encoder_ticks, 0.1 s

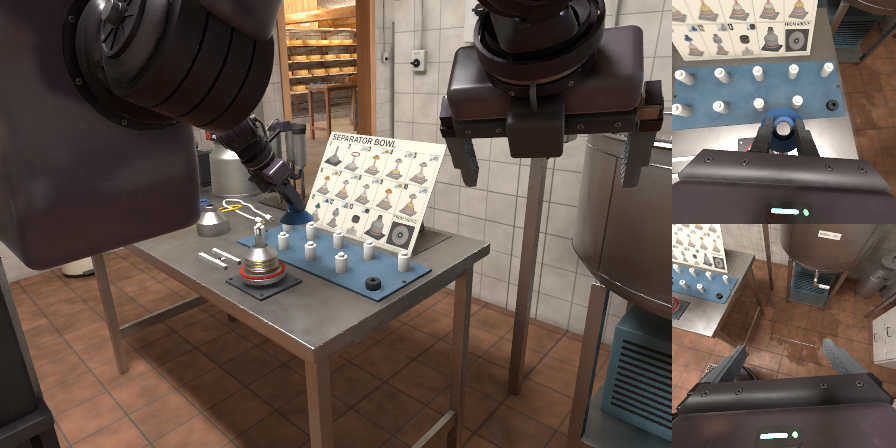R joints 154 2 79 143 84 28 -73, 272 -420 1154, 66 15 -73, 30 -95 8, 110. L joints 36 53 -40 119 -73 -45 -65, 514 195 951, 56 -9 -82, -17 -99 -1, 30. Torso joints 757. Base. Camera -118 -564 1250, 66 67 -34, 70 -71 -4
3795,2069,2943,3672,3001,2368,1220,110,2456,2656,1596,3400,1223,1534,1310,30,757,0,0,2048

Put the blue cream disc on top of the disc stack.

3795,2068,2943,3672,3001,2367,1221,110,2386,2785,1625,3493,1276,1578,1347,27,756,0,0,2048
